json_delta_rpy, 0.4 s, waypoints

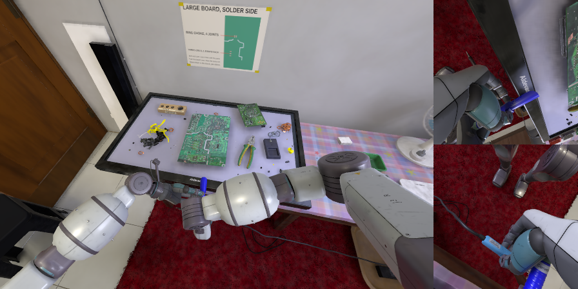R 456 40 521, 67 -8 -74, -73 10 -67, 13, tips 20 42 153, 29 75 154, 6 76 155. L 513 71 613, -6 -100 -6, 1 -7 100, 19, tips 21 -41 152, 30 -81 155, 6 -79 155. Base. Head 0 52. Camera 228 0 1323, 62 0 -78, 0 -100 0

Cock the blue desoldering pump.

{"right": {"position": {"x": 22.0, "y": -2.0, "z": -2.0}, "rotation": {"roll": 0.0, "pitch": 1.6, "yaw": -0.6}, "grip": 0.00, "thumb": {"thumb_x": 5.9, "thumb_y": 29.2, "thumb_z": -11.1}, "index": {"index_x": 1.0, "index_y": -19.0, "index_z": -7.0}, "middle": {"middle_x": 0.9, "middle_y": -9.5, "middle_z": -3.7}}, "left": {"position": {"x": 12.0, "y": 0.0, "z": 0.0}, "rotation": {"roll": -0.5, "pitch": -0.3, "yaw": 0.1}, "grip": 0.04, "thumb": {"thumb_x": 0.8, "thumb_y": -11.5, "thumb_z": -3.2}, "index": {"index_x": -0.3, "index_y": 9.4, "index_z": -2.5}, "middle": {"middle_x": 0.2, "middle_y": 8.8, "middle_z": -3.1}}, "base": {"forward": 0.3, "left": 0.0, "turn_left": 0.0}}
